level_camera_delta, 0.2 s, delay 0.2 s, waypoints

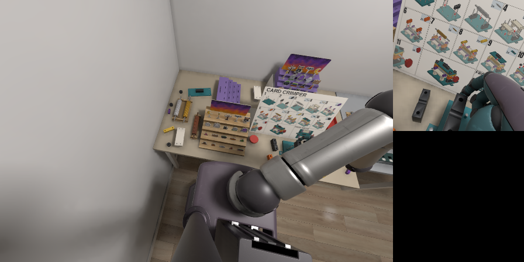R 553 752 258, -36 93 5, 20 2 98, 45, tips 14 5 124, 15 87 125, 6 45 63, -11 42 56, -22 41 51. Base. Camera 881, 0 90 43, 100 0 0

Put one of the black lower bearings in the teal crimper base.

R500511500500500500485t502517499i501483499m500500500r500500500l500500500 B500500500
